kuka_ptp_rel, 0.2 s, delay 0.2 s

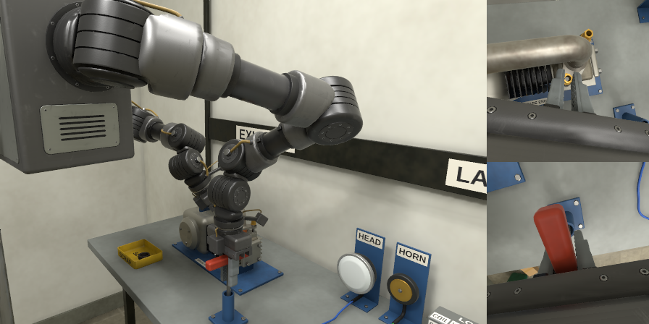R joints 77 25 -125 120 -59 -30 7, 337 -204 116, 0 -1 -100, -12 -99 1, 20. L joints 61 9 -93 99 -57 -57 -49, 494 -38 172, 51 -27 -82, -46 -89 0, 11. Torso joints 927. Camera -176 -733 561, 71 67 -22, 69 -72 1

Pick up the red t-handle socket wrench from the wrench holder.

R: PTP_REL {A1 -0.02, A2 0.10, A3 -0.02, A4 0.02, A5 0.06, A6 -0.05, A7 -0.11}
R: GRIP(0.0)
L: PTP_REL {A1 0.00, A2 -0.09, A3 0.01, A4 -0.06, A5 -0.09, A6 -0.03, A7 0.07}
L: GRIP(23.6)
